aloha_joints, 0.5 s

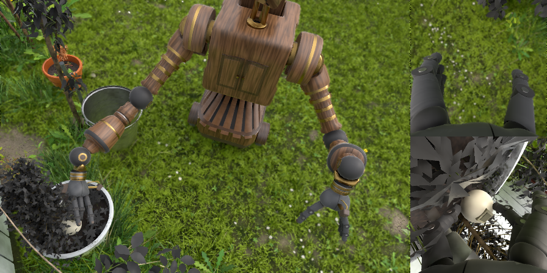R joints 41 24 40 63 -42 -98, 809 -444 226, 80 23 -56, 22 75 62, 60, tips 0 -43 145, 23 95 135, 0 34 146, -23 95 136. L joints 25 39 107 39 -96 100, 618 420 405, 52 0 -85, 0 -100 0, 126, tips 0 76 145, 23 -74 147, 0 -74 147, -23 -74 147. Torso joints 141. Camera 1094 22 1316, -61 -8 -79, -27 95 12
[0.432, 0.687, 1.867, 0.685, -1.683, 1.753, 1.00, 0.000, 0.076, 0.145, 0.023, -0.074, 0.147, 0.000, -0.074, 0.147, -0.023, -0.074, 0.147, 0.712, 0.418, 0.691, 1.092, -0.731, -1.715, 0.47, 0.000, -0.043, 0.145, 0.023, 0.095, 0.135, 0.000, 0.034, 0.146, -0.023, 0.095, 0.136, 0.141]

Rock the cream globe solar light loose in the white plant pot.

[0.431, 0.687, 1.867, 0.686, -1.682, 1.754, 1.00, 0.000, 0.076, 0.145, 0.023, -0.074, 0.147, 0.000, -0.074, 0.147, -0.023, -0.074, 0.147, 0.696, 0.420, 0.732, 1.070, -0.733, -1.687, 0.32, 0.000, -0.036, 0.144, 0.023, 0.095, 0.134, 0.000, 0.026, 0.146, -0.023, 0.099, 0.133, 0.141]
